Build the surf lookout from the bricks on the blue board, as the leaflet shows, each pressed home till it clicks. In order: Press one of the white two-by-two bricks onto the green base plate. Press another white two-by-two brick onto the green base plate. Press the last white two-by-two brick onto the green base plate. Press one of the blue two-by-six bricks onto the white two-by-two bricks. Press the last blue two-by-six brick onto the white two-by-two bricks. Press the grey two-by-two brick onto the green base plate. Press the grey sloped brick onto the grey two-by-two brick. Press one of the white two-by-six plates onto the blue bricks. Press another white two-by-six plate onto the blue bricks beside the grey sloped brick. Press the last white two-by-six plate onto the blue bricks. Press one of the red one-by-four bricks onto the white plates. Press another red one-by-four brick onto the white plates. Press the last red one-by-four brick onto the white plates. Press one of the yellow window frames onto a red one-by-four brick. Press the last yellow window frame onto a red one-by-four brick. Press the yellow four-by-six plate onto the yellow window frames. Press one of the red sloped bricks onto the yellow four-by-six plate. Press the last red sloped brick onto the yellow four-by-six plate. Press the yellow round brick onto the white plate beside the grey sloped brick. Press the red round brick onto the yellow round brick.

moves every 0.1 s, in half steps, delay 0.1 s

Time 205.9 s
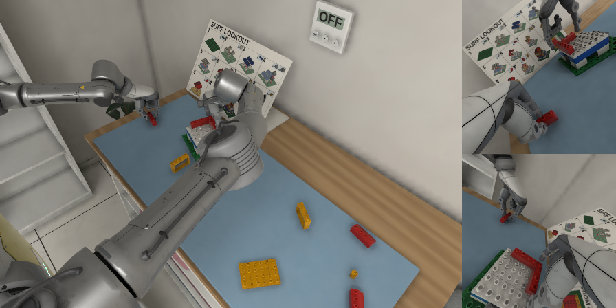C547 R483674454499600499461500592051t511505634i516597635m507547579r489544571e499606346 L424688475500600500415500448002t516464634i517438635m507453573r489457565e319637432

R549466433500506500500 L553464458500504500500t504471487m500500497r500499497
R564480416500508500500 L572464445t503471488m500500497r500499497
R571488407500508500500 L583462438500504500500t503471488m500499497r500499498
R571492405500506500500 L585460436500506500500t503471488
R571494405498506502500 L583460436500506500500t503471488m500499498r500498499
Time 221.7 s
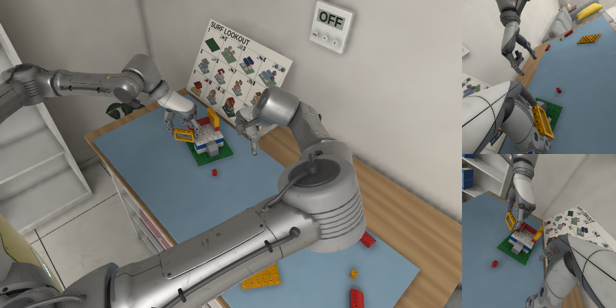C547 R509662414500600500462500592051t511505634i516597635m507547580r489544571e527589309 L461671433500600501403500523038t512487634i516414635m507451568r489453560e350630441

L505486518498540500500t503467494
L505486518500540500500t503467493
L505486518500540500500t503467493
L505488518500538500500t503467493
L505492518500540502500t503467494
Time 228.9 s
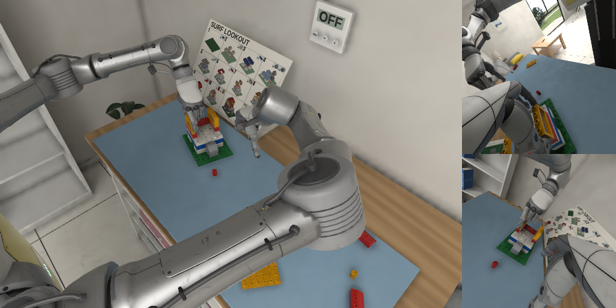C547 R509662414500600500462500592073t509490633i516612634m507547580r489544571e527589309 L465671445500600500454500589044t512491634i516410635m507451568r489453560e375626439

Lt499504500i500494500m500500506r500501506
Lm500500507r500501506
Lm500501506r500502505
R498498496t500504501i500495501 L498496498r500502504
R500496478500502500500t501507501i500492501 L498478498m499501502
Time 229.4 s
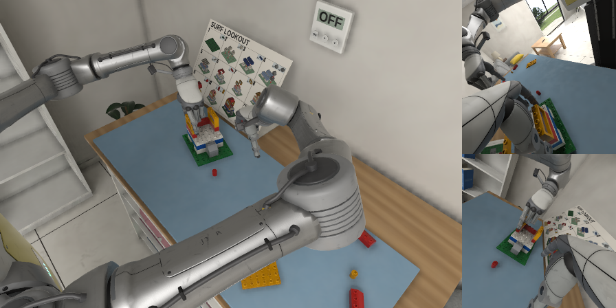C547 R509662414500600500462500592073t509490633i516612634m507547580r489544571e527589309 L465671445500600500454500589052t511496634i516403635m507453578r489456569e375626439

R503494456500504500500t501510501i500490501 L494458500500498500500
R505492426502508498500t502510500i500490500 L480444503500492500500m500500501
R505496402500510500500t501510500i500490499 L463442507500486500500
R506500388500510500500t502509497i500489495 L445456516500478500500
R508504386498510500500t502510494i500490492 L432476521500472500500
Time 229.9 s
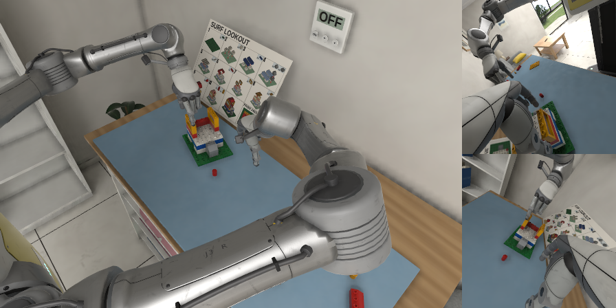C547 R510661398500600501467500595049t511505634i516595635m507547580r489544571e531581292 L460660447500600500448500585051t511496634i516403635m507453580r489457571e366621442

R508512386498510500500t502508492i500496495 L420494528498466500500
R508516386498510502500t501504495i500496495 L411500532498464500500e394494500
R506524386498510502500t501504495e503488410 L405504531500462500500e392488496
R506528386498510502500t500504501i501494499 L406504529500460500500e391488488
R508532388498510500500t500499500i500500499 L405504531500460500500e397488482
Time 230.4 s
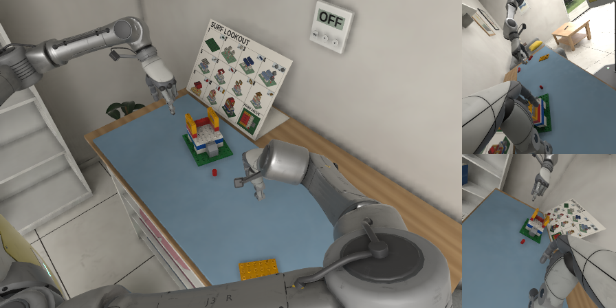C547 R512666369500600501476499597033t514516625i516584626m507547580r489544571e532576267 L438659455500600501424500564052t511496634i516403635m507453580r489457571e337619441

R508538390498510500500t500501500i500500499 L407506531498462500500e401484477
R508544392498510502500t500506499i500494498m500500498r500500499 L412508530498464500500e408478473
R508546394498510502500t500500499i500501500m500500501r500500501 L418508528500466500500
R507546398498510500500t500499498i500502500m500500501 L434508521500472502500
R507544408498508500500r500500501 L453508515500480502500
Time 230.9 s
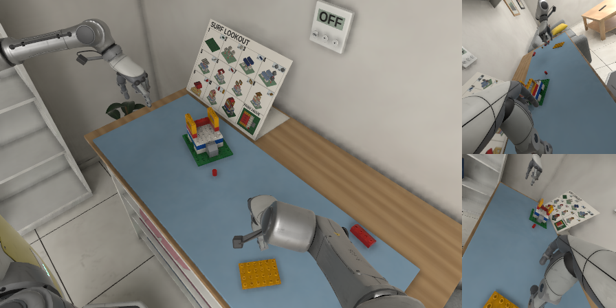C547 R514676342500600501486499599029t514519625i516582625m507547580r489544571e530578244 L416661463500600500407500536052t511496634i516403635m507453580r489457571e314613435

R505538430498506500500 L475504506
R503530456
R500516478498502500500 L500500500500500500500
R499506492
hold
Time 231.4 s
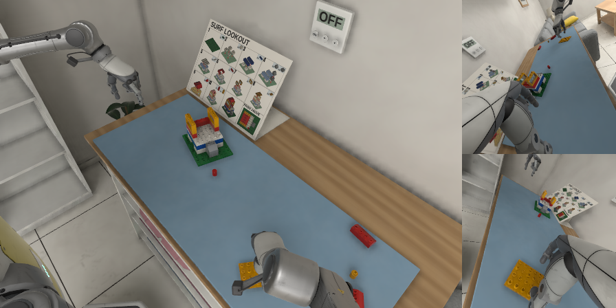C547 R515684329500600500490500599032t514517623i516584625m507547580r489544572e528581237 L411662465500600500405500530052t511496634i516403635m507453580r489457571e311612434

hold
R500518500
R500538500
R498546500
R498536500
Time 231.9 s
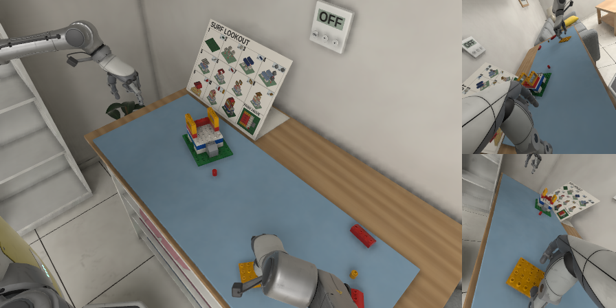C547 R515689329500600500490500599032t514517623i516584625m507547580r489544572e530583241 L411662464500600500405500530052t511496634i516403635m507453580r489457571e311612434

R498520498
hold
hold
Rt501502499
Rt501506499
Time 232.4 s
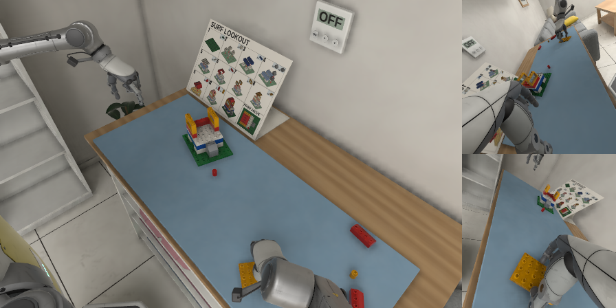C547 R515693329500600500490500599032t514518623i516584625m507547580r489544572e531584242 L411662464500600500405500530052t511496634i516403635m507453580r489457571e311612434

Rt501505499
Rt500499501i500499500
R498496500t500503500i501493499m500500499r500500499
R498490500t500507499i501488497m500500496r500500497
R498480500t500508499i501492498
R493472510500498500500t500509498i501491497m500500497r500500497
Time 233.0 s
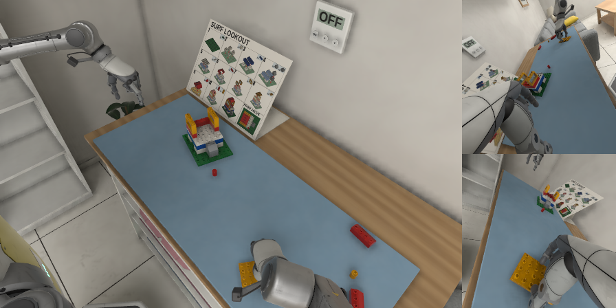C547 R515692329500600500490500599027t515521623i516581624m507547578r489544570e530583241 L411662465500600500405500530052t511496634i516403635m507453580r489457571e311612434

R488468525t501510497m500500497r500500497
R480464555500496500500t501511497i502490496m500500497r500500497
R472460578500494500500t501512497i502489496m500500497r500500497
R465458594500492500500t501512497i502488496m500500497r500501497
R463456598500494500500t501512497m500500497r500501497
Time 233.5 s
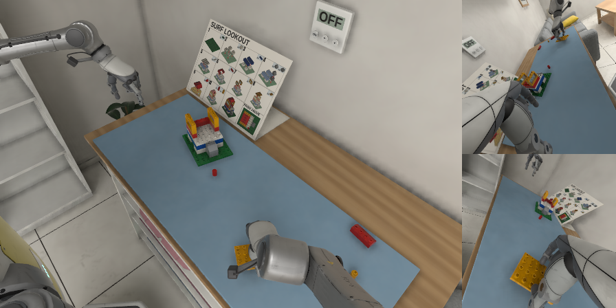C547 R511683342500600500486500599023t515523622i517578623m507547573r489544565e531575257 L411662465500600500405500530052t511496634i516403635m507453580r489457571e311612434

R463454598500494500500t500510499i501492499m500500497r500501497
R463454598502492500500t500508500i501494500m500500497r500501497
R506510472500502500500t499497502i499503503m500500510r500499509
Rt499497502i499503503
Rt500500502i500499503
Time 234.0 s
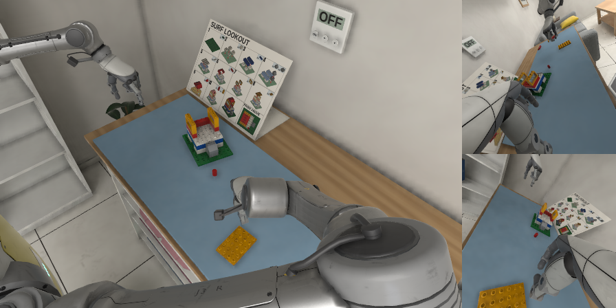C547 R507679353500600498485502599007t517534621i518568622m507546575r489544567e531572265 L411663465500600499405500530052t511496634i516403635m507453580r489457571e311612434

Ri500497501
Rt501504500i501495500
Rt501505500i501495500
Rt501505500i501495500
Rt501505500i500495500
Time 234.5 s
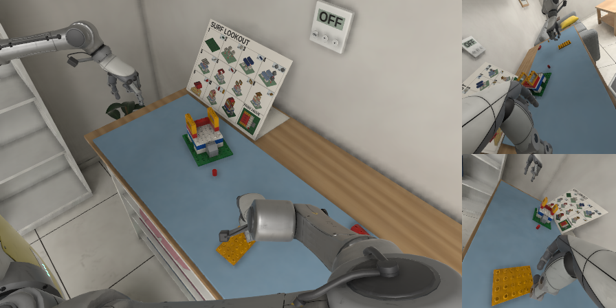C547 R507679352500600499484501599000t518539622i519563624m507547580r489544572e531572265 L411663465500600500405500530052t511496634i516403635m507453580r489457571e311612433

Rt501505500i500495500
Rt500498500i500501500
R496500498500494500500t499493500i499506500
R496500498500486500500t498490500i498510500
R496502496502476500500t498489500i498511500
